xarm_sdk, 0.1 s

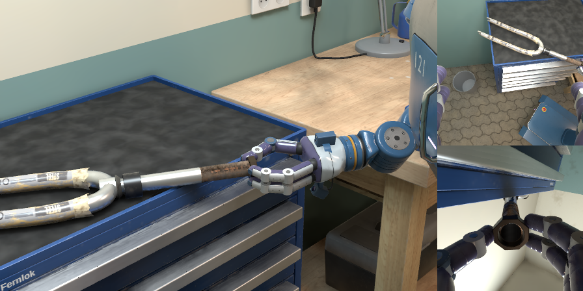R 367 -239 988, 97 23 -3, -23 95 -20, 28, tips 0 -23 145, 12 23 146, -12 22 146. L 571 194 1417, 35 -58 -74, -83 -56 4, 126, tips 0 75 145, 12 -74 147, -12 -74 147. Camera 400 717 1474, 2 -91 -42, -100 -2 -2
right.set_servo_cartesian([367.3, -238.7, 988.1, -98.8, 78.6, -85.4])
right.set_gripper_position(190)
right.move_thumb(0.0, -22.9, 144.8)
right.move_index(11.5, 22.6, 146.2)
right.move_middle(-11.5, 22.1, 145.9)
left.set_servo_cartesian([571.4, 193.6, 1416.7, 176.8, -42.2, -54.0])
left.set_gripper_position(850)
left.move_thumb(0.0, 75.1, 145.4)
left.move_index(11.5, -74.1, 146.5)
left.move_middle(-11.5, -74.1, 146.5)

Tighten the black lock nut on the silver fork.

right.set_servo_cartesian([367.0, -238.8, 988.4, -263.9, 73.8, -250.9])
right.set_gripper_position(89)
right.move_thumb(0.0, -3.6, 136.9)
right.move_index(11.5, 5.5, 140.3)
right.move_middle(-11.5, 5.9, 140.8)
left.set_servo_cartesian([571.3, 194.0, 1416.7, 176.8, -42.2, -54.0])
